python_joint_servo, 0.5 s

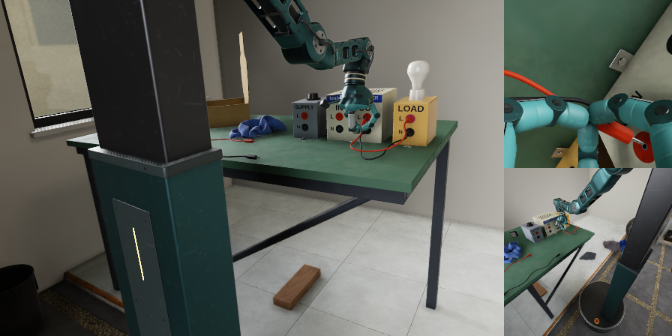R joints 2 41 51 -2 -110 -8, 614 -16 54, 38 4 -93, 92 9 38, 3, tips 0 -9 135, 7 4 141, -10 6 141. Torso joints 804. Base. Camera -435 -523 305, 70 65 -30, 66 -74 -8
arm.servo_j([0.035, 0.715, 0.890, -0.042, -1.913, -0.138])
arm.gripper.move(0.003)
arm.move_thumb(0.000, -0.009, 0.135)
arm.move_index(0.007, 0.004, 0.141)
arm.move_middle(-0.010, 0.006, 0.141)
torso.move(0.804)
base.move(0.000, 0.000, 0.000)

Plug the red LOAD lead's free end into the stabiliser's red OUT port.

arm.servo_j([0.043, 0.764, 0.789, -0.041, -1.860, -0.135])
arm.gripper.move(0.000)
arm.move_index(-0.004, -0.003, 0.133)
arm.move_middle(0.001, -0.001, 0.132)
